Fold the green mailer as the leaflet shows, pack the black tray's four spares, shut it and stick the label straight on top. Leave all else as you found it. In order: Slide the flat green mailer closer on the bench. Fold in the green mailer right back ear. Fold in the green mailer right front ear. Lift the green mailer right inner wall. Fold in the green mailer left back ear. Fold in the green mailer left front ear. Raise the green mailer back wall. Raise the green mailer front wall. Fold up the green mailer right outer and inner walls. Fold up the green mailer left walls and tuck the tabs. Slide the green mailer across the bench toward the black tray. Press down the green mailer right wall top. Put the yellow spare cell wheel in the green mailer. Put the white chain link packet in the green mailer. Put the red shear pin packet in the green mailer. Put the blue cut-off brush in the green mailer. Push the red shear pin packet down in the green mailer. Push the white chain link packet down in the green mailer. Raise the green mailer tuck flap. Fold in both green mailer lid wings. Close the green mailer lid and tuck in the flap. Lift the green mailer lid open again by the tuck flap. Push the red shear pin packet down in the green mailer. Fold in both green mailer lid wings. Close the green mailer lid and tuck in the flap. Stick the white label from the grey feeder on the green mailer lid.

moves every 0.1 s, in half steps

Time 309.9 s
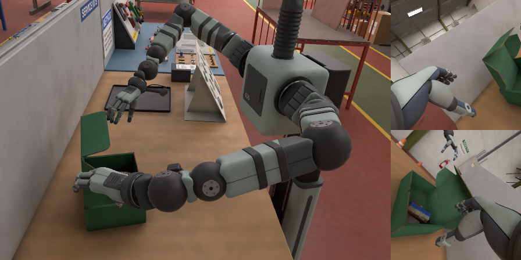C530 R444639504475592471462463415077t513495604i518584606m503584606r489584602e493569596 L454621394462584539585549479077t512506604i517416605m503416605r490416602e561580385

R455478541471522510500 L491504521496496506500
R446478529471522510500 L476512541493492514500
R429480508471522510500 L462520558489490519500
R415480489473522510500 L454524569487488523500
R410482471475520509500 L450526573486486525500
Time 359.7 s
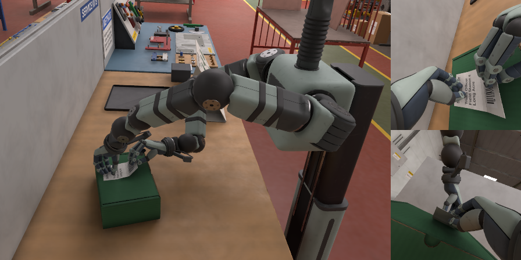C530 R459661474437552443438422497000t513537603i518544605m505545605r492536547e508628559 L442662469505600496580493440007t512471605i517452605m503451605r489449602e512573427

Lm500499500
hold
Rt504521490m499491495 Li501498501
Rt503516493i499488494m500493496 Li501497501
Rt501506498i500496498m500497499
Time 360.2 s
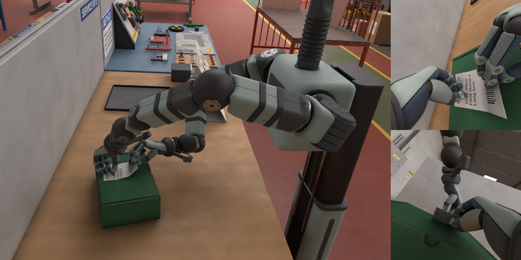C530 R459661475437552443438422497000t513536604i521543605m505545605r492536547e508628559 L442662469505600496580494440008t512471605i518452605m503450605r489449602e512574427

Rt500499500i499500500m501500500 Li500496501
Ri497501500m500501500
Ri499501500m500501500 Li500495501
Rt500499500i499501500m500501500 Lm500500501
Rt500497500i500503500m500503500 Li500495501
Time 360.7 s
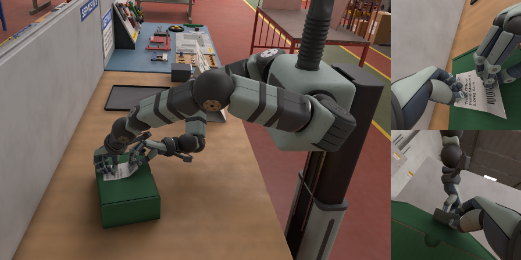C530 R459661475437552442438422497000t512534604i518546605m505547605r492536547e508628559 L442662469505600496580494440008t512471605i518451605m503450605r489449602e512574427

Rt500493500i500506500m500506500r500499502
Rt501491500i501506500m500505500r500499504 Li501495502
Rt501491500r500500505
Rt501493500i501502500r500499505
Rr500499504 Li500495501
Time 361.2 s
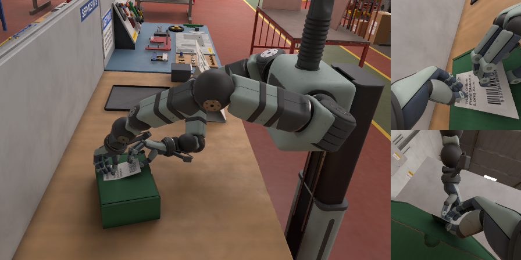C530 R459661475437552443438422497015t512524604i519552605m505552605r492535553e508628559 L442662469505600496580494440008t512472605i518451605m504451605r489449602e512574427

R506498500t502498501r500499503 Li500494501
R518500503r500499502e509512511 Lm499499500
R529500510t502500501e519522519
R539498516t503500500e524524528 Lm500497501
R541494522500498500500t502501500e524516533
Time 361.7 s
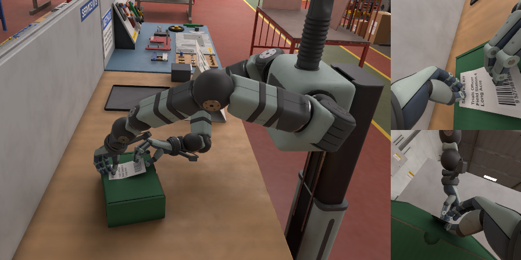C530 R463661476437552442438422497015t512524605i519552605m505552605r492534555e511632563 L442662469505600497580494440008t512472605i518451605m503450605r489449602e512574427

R532492532508490498500e515484551
R516494539516482499500t499502500 Li500494502
R506500540520478497500t499502500
R500502538524474495500e499418558 Lm500501500
R496502536524472495500
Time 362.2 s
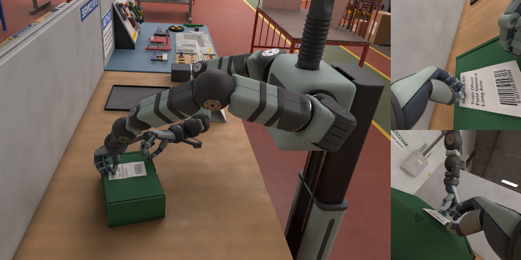C530 R468661486448562442439425475013t513526605i519552605m505552605r492534555e513619578 L442662469505600496580494440009t512472605i518451605m503449605r489449602e512574427

R494506532522474497500
R491518519516484497500
R488526505508492498500
R492518498
R498510498
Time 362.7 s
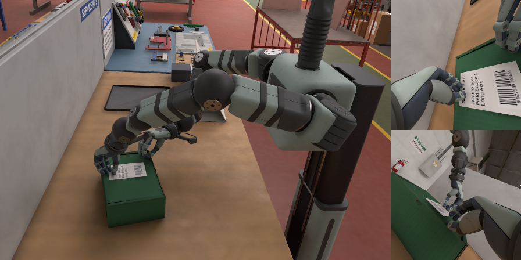C530 R466665491457570443442430458008t514531603i519552605m505552605r492534555e514610583 L442662469505600496580494440009t512472605i518450605m503450605r489449602e512574427

Rt498495501
Rt498493501
R498502498t498492502
R502492498t497491502
R508482500t497491502
R520486507t497492502 Li501493502
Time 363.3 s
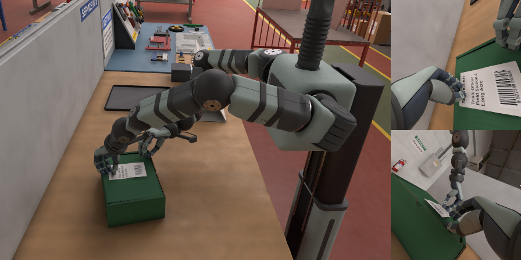C530 R466663492457570443442431458014t512525605i519552605m505552605r492534555e514609584 L442662469505600497580494440009t512472605i518450605m503450605r489449602e512574427

R525494510t500498500
R516510505500498500500t501501500
R500522500
R496518496t501499500
Rt500495501 Li500494501
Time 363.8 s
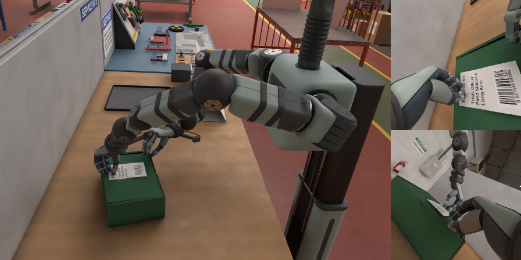C530 R469664493458570442442430458007t513532603i519552605m505552605r492534555e515610585 L442662469505600496580494440009t512472605i518450606m503450605r489449602e512574427

Rt500492502
R498508498t499491503
Rt499489503
Rt498488503 L512506501
Rt498487503 L520506503
Rt498486503 L530506508
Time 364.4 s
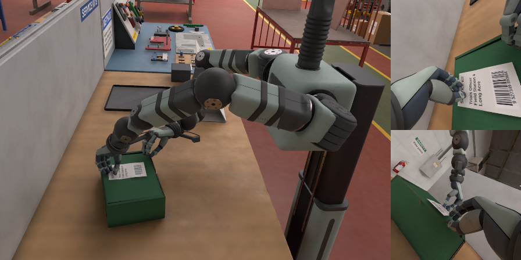C530 R469664493458570442442430458007t514532603i519552605m505552605r492534555e515610585 L444662469505600496580494440010t512472605i517447606m503450605r489449602e512573427

Rt497485503 L536506508
R500510496t497484503 L543506511i501499500e505488490
Rt497483502 L547508513
Rt497483502 L549506513i501501500
Rt497482502 L551508513i500502500
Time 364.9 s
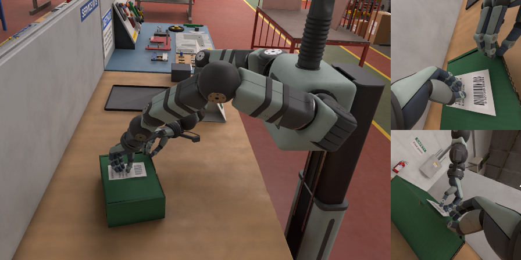C530 R469664493457570442443430458009t514530604i519552605m505552605r492534555e515610585 L452662472505600496580494441011t512472605i518446606m503450605r489449602e514568425

L553510513
Rt496481503 L551508513i500502500
L547506511i500502500
Rt496480502 L543504511
Rt496480502 L530504506
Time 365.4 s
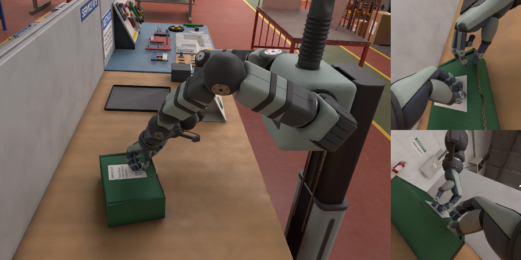C530 R468664493457569442443430458010t513529604i519552605m505552605r492534555e515610585 L466663477505600496580494440009t512472605i518450606m503450605r489449602e516563425

Li500501500
Rt496479502
Li501500499
R502510500t496476501i500502500m500502500 L504500496t500501500i501499499m500499500r500499500
R502494500t496471500i500506500m500506500 L504482496t500504500i500494499m500495500r500496500
R506472506t496467499i500509500m500509500 L505462490t500508500i500491500m500490500r500493500
